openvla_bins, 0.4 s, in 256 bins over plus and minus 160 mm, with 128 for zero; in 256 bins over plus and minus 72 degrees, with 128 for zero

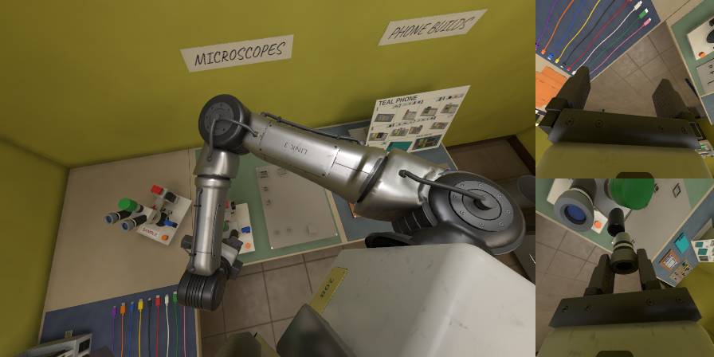R -101 204 557, 17 -8 98, 39 -91 -14, 36. L -367 404 383, 0 36 93, 64 -71 28, 94. Base. Head -50 69. Camera 1645, 0 -36 -93

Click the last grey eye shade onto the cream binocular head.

126 133 135 128 128 127 71 128 128 128 128 128 128 255 128 128 128 128 128
